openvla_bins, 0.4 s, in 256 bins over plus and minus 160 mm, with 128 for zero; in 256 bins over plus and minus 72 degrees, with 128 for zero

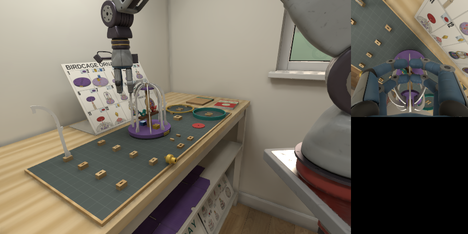R -179 -85 694, 2 95 33, -20 -31 93, 2, tips 18 -10 128, 18 7 128, -18 8 130, -18 -7 130. Base. Camera 1105, -2 -95 -33

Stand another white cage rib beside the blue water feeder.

128 132 129 128 128 128 0 128 144 118 128 107 112 128 109 111 128 147 111 128 128 128
